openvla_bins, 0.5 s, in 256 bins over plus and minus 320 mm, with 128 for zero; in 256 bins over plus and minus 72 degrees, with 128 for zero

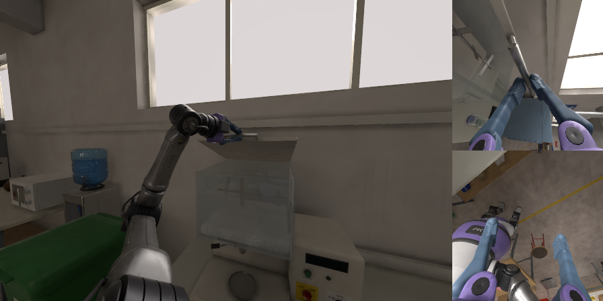R 445 102 -164, 0 100 8, 42 7 -90, 100. L 40 -56 544, 71 12 70, 6 -99 11, 9. Camera 1471, 0 -100 -8

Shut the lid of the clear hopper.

128 128 128 128 128 128 255 125 171 124 108 129 135 0
